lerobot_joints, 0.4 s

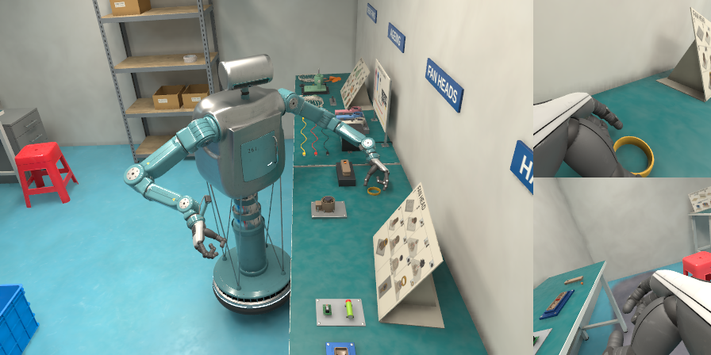R joints -35 56 26 124 4 -35 131, 459 -463 148, 78 38 -50, 44 -90 0, 17, tips 17 24 106, 17 69 107, 7 44 74. L joints 3 58 -9 83 117 -34 -9, 487 394 29, 18 -75 -64, -97 -23 0, 52, tips 15 -1 124, 15 -92 125, 7 -44 74. Torso joints 283. Base. Camera 1394 -1030 1045, -66 56 -50, 67 74 -7
{"right_j1.pos": -35.0, "right_j2.pos": 55.7, "right_j3.pos": 25.5, "right_j4.pos": 124.2, "right_j5.pos": 4.1, "right_j6.pos": -35.2, "right_j7.pos": 131.4, "right_grip.pos": 18, "right_thumb_x.pos": 17.1, "right_thumb_y.pos": 24.4, "right_thumb_z.pos": 106.1, "right_index_x.pos": 17.2, "right_index_y.pos": 69.0, "right_index_z.pos": 107.2, "right_middle_x.pos": 6.6, "right_middle_y.pos": 43.7, "right_middle_z.pos": 74.0, "left_j1.pos": 3.3, "left_j2.pos": 57.8, "left_j3.pos": -8.7, "left_j4.pos": 83.0, "left_j5.pos": 116.7, "left_j6.pos": -33.8, "left_j7.pos": -8.6, "left_grip.pos": 54, "left_thumb_x.pos": 15.0, "left_thumb_y.pos": -1.1, "left_thumb_z.pos": 124.3, "left_index_x.pos": 15.4, "left_index_y.pos": -91.9, "left_index_z.pos": 125.3, "left_middle_x.pos": 6.5, "left_middle_y.pos": -43.6, "left_middle_z.pos": 74.2, "t1.pos": 282.7, "forward.pos": 0.0, "left.pos": 0.0, "turn_left.pos": 0.0}

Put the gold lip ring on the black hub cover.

{"right_j1.pos": -35.0, "right_j2.pos": 55.7, "right_j3.pos": 25.5, "right_j4.pos": 124.2, "right_j5.pos": 4.1, "right_j6.pos": -35.1, "right_j7.pos": 131.4, "right_grip.pos": 18, "right_thumb_x.pos": 17.0, "right_thumb_y.pos": 24.4, "right_thumb_z.pos": 106.1, "right_index_x.pos": 17.2, "right_index_y.pos": 69.2, "right_index_z.pos": 107.3, "right_middle_x.pos": 6.7, "right_middle_y.pos": 43.7, "right_middle_z.pos": 74.1, "left_j1.pos": 5.2, "left_j2.pos": 55.3, "left_j3.pos": -10.6, "left_j4.pos": 81.4, "left_j5.pos": 115.1, "left_j6.pos": -33.2, "left_j7.pos": -9.3, "left_grip.pos": 52, "left_thumb_x.pos": 15.0, "left_thumb_y.pos": -2.1, "left_thumb_z.pos": 124.3, "left_index_x.pos": 15.4, "left_index_y.pos": -90.9, "left_index_z.pos": 125.2, "left_middle_x.pos": 5.5, "left_middle_y.pos": -43.6, "left_middle_z.pos": 74.2, "t1.pos": 282.7, "forward.pos": 0.0, "left.pos": 0.0, "turn_left.pos": 0.0}
